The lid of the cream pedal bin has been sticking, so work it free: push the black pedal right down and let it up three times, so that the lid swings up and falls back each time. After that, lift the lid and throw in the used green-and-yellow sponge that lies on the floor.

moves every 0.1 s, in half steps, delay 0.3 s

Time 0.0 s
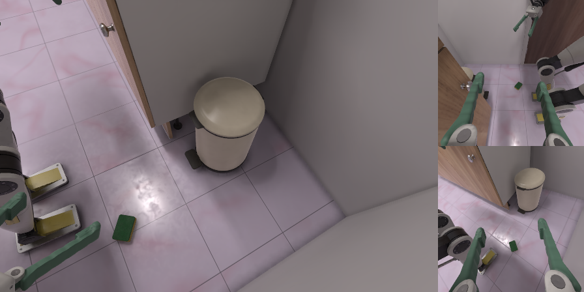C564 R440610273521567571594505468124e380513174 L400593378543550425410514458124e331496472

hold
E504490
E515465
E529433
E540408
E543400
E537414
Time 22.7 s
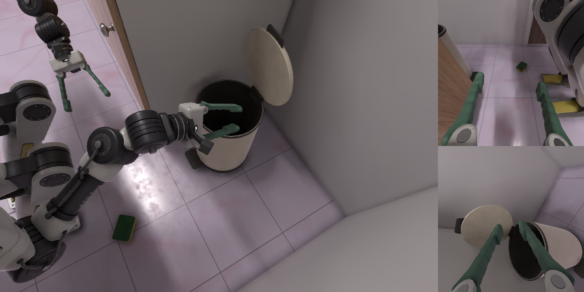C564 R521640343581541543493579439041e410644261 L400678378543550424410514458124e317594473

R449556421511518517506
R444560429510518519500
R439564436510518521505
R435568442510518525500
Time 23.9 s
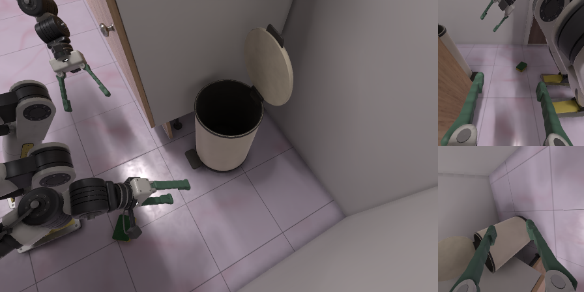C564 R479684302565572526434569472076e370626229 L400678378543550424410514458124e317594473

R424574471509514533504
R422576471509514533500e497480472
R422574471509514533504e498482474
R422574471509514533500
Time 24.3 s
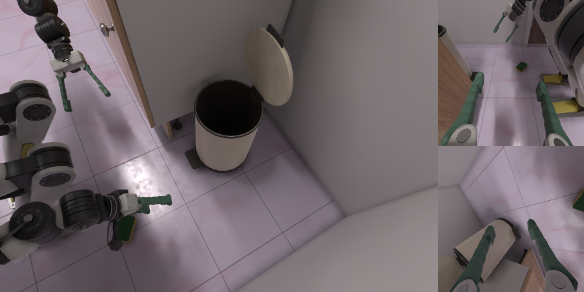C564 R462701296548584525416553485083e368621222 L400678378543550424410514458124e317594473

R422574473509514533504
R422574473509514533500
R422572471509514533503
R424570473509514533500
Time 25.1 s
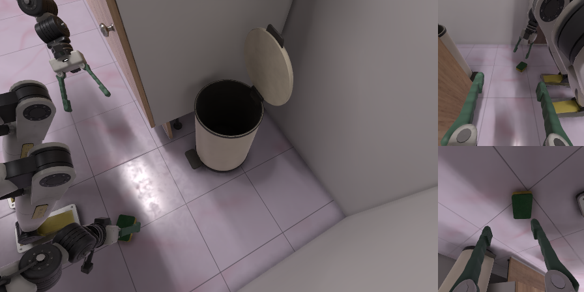C564 R430731284513595530401511509094e369617216 L400678378543550424410514458124e317594473

hold
R500500500500500502500
hold
R500500500500500500500
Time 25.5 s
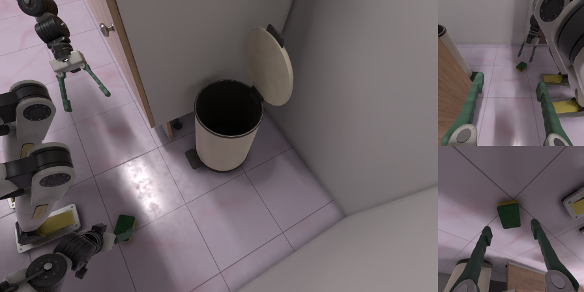C564 R423738282506595532401501514094e370618216 L400678378543550424410514458124e317594473

hold
R502502498500500500494
R509514495
R515530493500502500493
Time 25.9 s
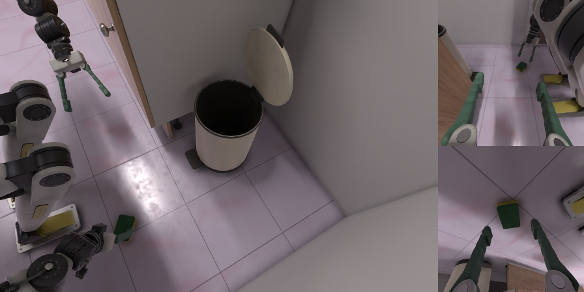C564 R423738282505595532401501514094e371619216 L400678378543550424410514458124e317594473

R512548503
R507562515
R502562520e520534542
R500554520e517530540
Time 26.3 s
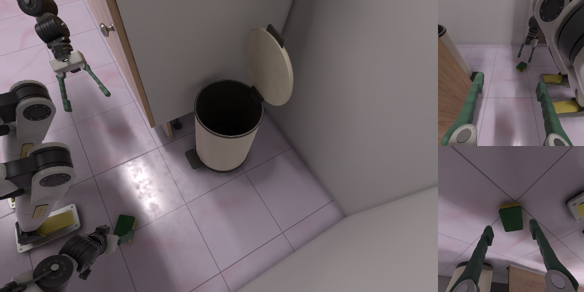C564 R425744282505595532401500515087e374622218 L400678378543550424410514458124e317594473

R501546516500500500500
R501536512
R501520508
hold
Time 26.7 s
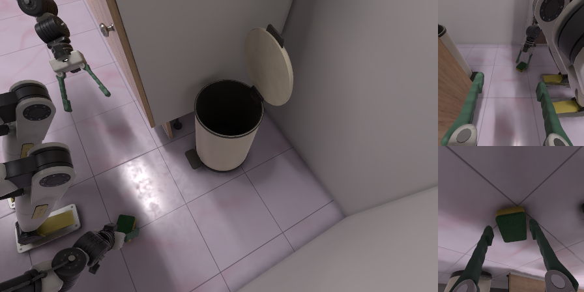C564 R425757286505594532401500514087e379629226 L400679378543550424410514458124e317594473

hold
R500498500500500500460
R500500500500500500460
R500500498500500500460
R500500500500500500460
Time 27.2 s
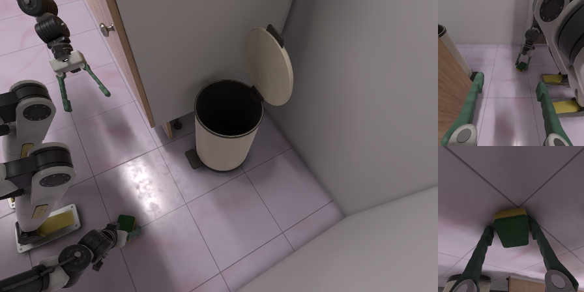C564 R426759287505594532401500514087e380630228 L400678378543550424410514458124e317594473

R500500500500500500468
hold
hold
hold
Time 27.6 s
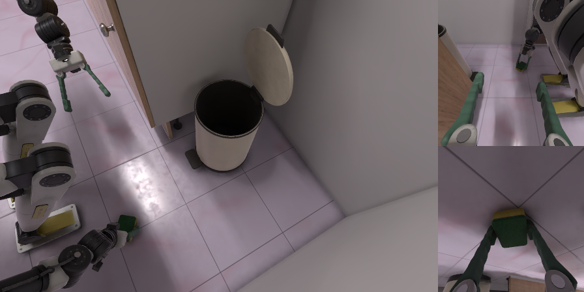C564 R426759287505594532401500514057e380630228 L400678378543550424410514458124e317594473

hold
hold
R505480507502502498500
R513458513504502498500
R522434522508504497500
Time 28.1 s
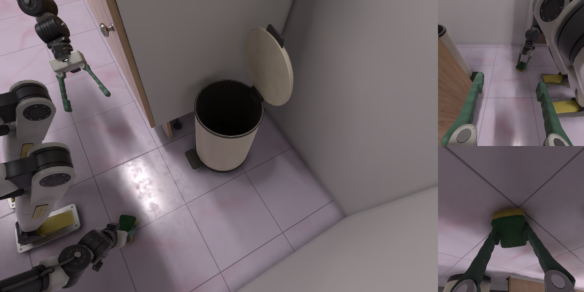C564 R426759287505594532401500514046e380630228 L400678378543550424410514458124e317594473

R531416531510506495500
R537408537512508495500
R542408542512510497500e482488494
R546412546514510497500
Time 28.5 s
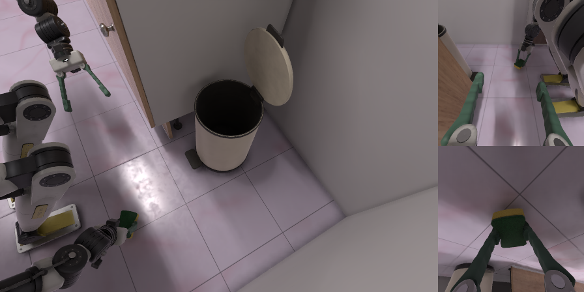C564 R430745291509592537402502517046e376626224 L400678378543550424410514458124e317594473

R550414551514510497500
R551418553514510497500
R553418555514510497500
R553420555516510497500
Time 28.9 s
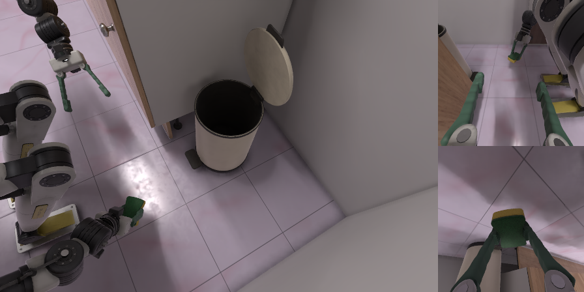C564 R440726301514588545403503525046e373624223 L400678378543550424410514458124e317594473

R553420553516510497500
R555420553514510497500e522520518
R553420553514510499500e528522523
R553418555516510499500
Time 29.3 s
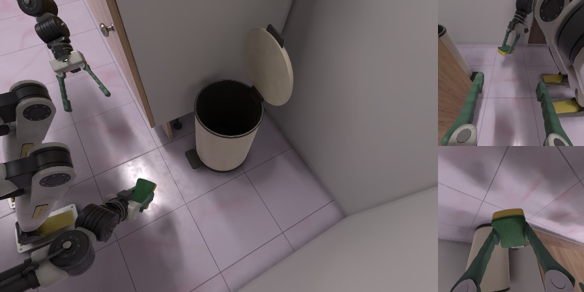C564 R450710311519583552405501532046e376626224 L400678378543550424410514458124e317594473

R553418553516510497500
R553420553514510497500
R553420553514510497500
R553420553514510499500
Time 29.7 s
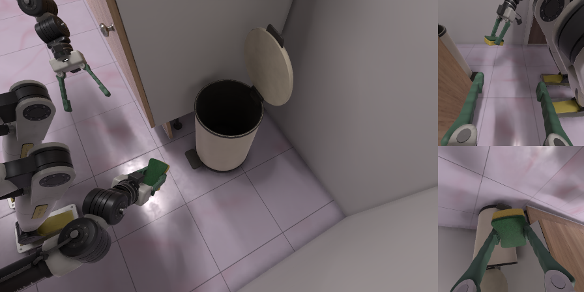C564 R462692323524577559408499539046e382631229 L400678378543550424410514458124e317594473

R553420553514510499500
R557426557514510499500
R561434562514510499500e565526556
R566448566510510499500
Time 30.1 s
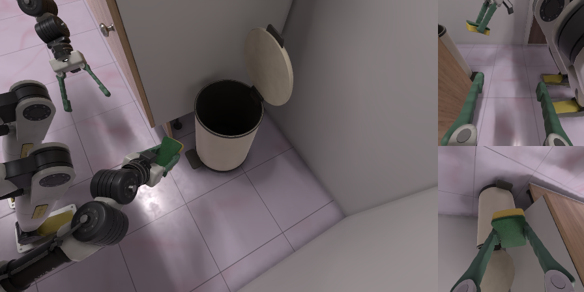C564 R474674335531570564412496547046e393636234 L400678378543550424410514458124e317594473

R572462573508508501500
R575482577506508503500
R576500575504506504500
R574514575501506506500
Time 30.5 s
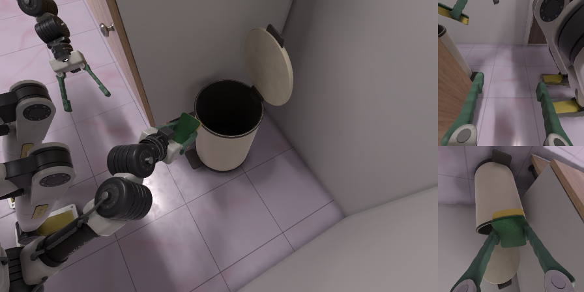C564 R490660351536564568416491553046e412643249 L400678378543550424410514458124e317594473

R572524575499506506500
R570530573498506504500
R566528566498504504500
R551522553498504504500
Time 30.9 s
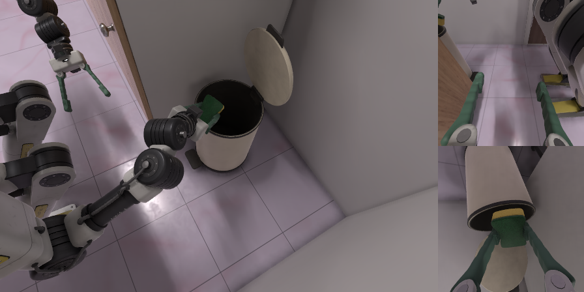C564 R505662365536564567418487556046e423644262 L400678378543550425410514458124e317594473

R537516537
R518510518
hold
R500502500
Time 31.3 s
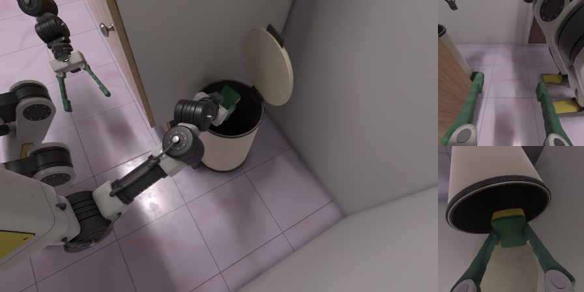C564 R518667379536567565420485559046e435642275 L400679378543550425410514458124e317594473

hold
R500502498500500502534
hold
R500500500
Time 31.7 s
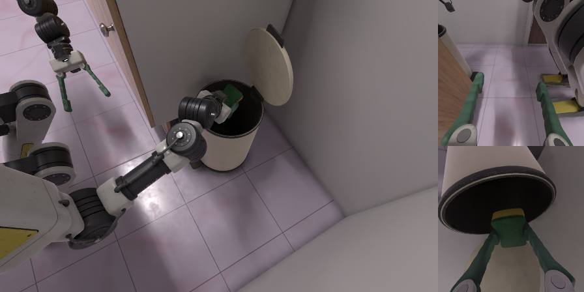C564 R519668380536567565420486559046e437641277 L400678378543550424410514458124e317594473

hold
hold
hold
hold
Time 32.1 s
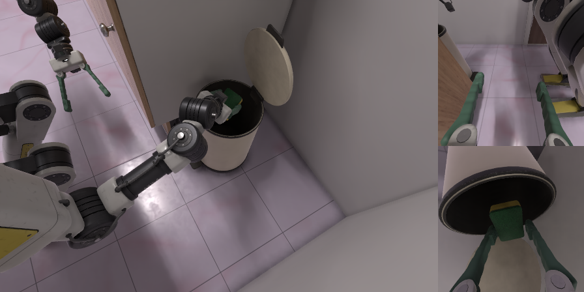C564 R519668380536567565421485559075e437641277 L400678378543550424410514458124e317594473

hold
hold
hold
hold
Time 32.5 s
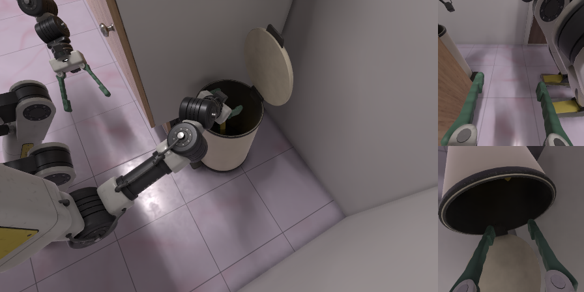C564 R519668380536567565421485559080e437641277 L400678378543550424410514458124e317594473

hold
hold
hold
R500496500500502498493
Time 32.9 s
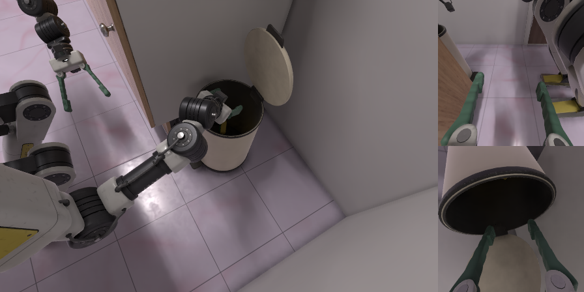C564 R519668380536567565421485559080e437641277 L400678378543550424410514458124e317594473

R504480502502502496500
R510458505503504494479
R517430510505506488500
R521408512507506485477
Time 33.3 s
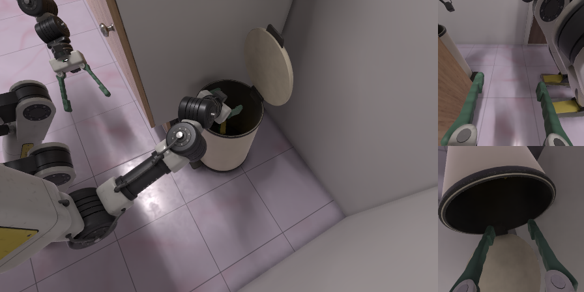C564 R519667380537566565421486559080e437641277 L400678378543550424410514458124e317594473

R523398512508506483500
R525396514510508483476
R525396514510508483500
R525394512510508483478
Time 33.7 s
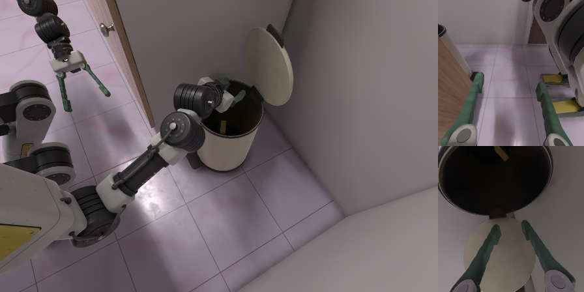C564 R523650382545560566422490562045e439640278 L400678378543550424410514458124e317594473

R527396512507506485500
R531396517507506485488
R534398521507506487500
R542404522505506490494
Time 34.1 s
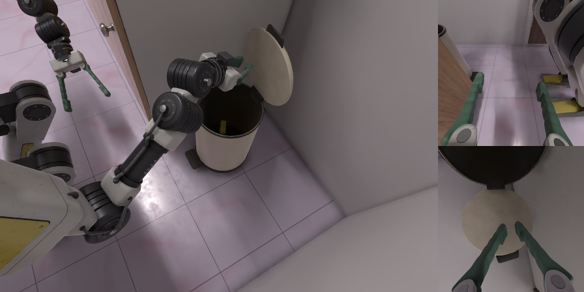C564 R529627385556549567425496566014e444638280 L400678378543550424410514458124e317594473

R552414529505504492500
R563426536503502494500
R576454543
R584482548
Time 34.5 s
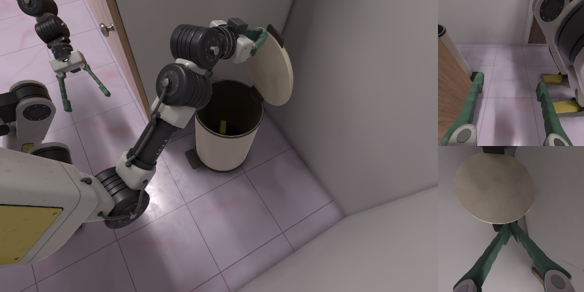C564 R537606390562541566427499569000e455633286 L400678378543550424410514458124e317594473

R573522541502500498500
R548550526
R504558500
R464548479
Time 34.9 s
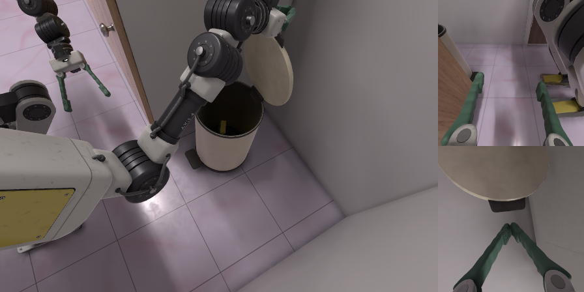C564 R554598400563540566428500569000e466622298 L400679378543550424410514458124e317594473

R437534464
R426524457e461542446
R422532455
R422534455500500500521
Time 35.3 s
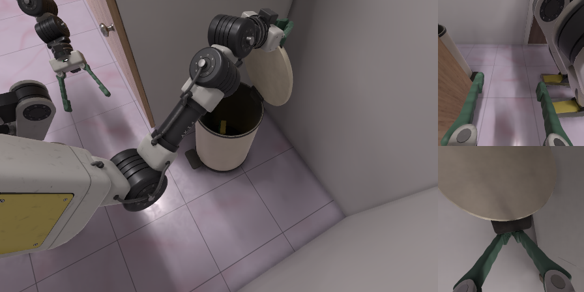C564 R552607399564538567428500569000e465625294 L400678378543550424410514458124e317594473

R420530451502500498500
R418524447505500494540
R417516442509500491540
R415508438513500487540
